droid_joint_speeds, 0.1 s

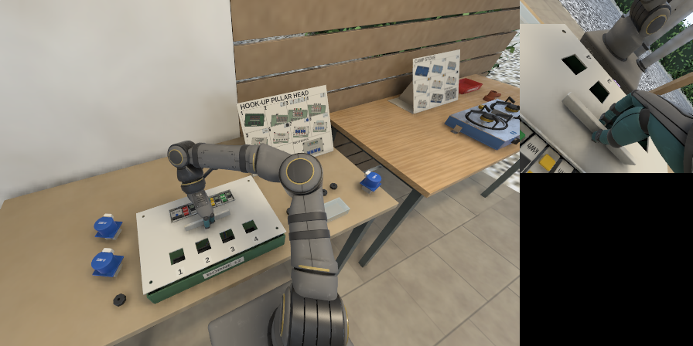R joints 33 62 79 87 -37 102 -131, 414 106 98, 10 2 -100, -100 0 -10, 3, tips 12 27 106, 18 43 105, 3 43 104. Torso joints 507. Base. Camera 14 124 662, 64 -30 -70, -43 -90 0

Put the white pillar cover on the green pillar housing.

[-0.03, 0.04, -0.05, -0.01, -0.04, -0.04, -0.02, 1.00, 0.000, 0.000, 0.000, 0.000, 0.000, 0.000, 0.000, 0.000, 0.000, 0.000, 0.000, 0.000, 0.00]
